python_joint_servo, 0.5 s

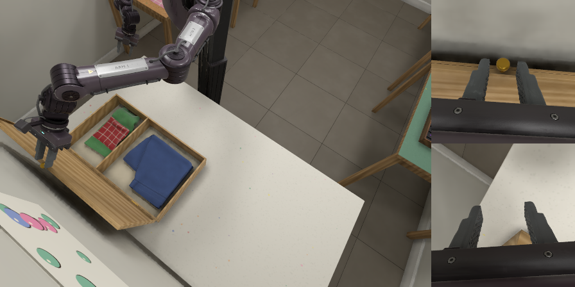R joints 6 56 -46 127 -45 -64 47, 357 -174 176, 41 0 -91, -80 48 -35, 50. L joints 95 46 -85 53 -60 -24 -67, 755 472 485, 63 30 -72, 44 -90 0, 32. Torso joints 904. Base. Camera 477 921 1208, -27 -33 -90, -88 48 9
right.servo_j([0.105, 0.974, -0.810, 2.212, -0.794, -1.109, 0.825])
right.gripper.move(0.050)
left.servo_j([1.666, 0.808, -1.477, 0.921, -1.042, -0.421, -1.171])
left.gripper.move(0.032)
torso.move(0.904)
base.move(0.000, 0.000, 0.000)

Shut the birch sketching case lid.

left.servo_j([1.656, 0.771, -1.488, 0.848, -1.007, -0.404, -1.207])
base.move(0.000, 0.000, -0.001)
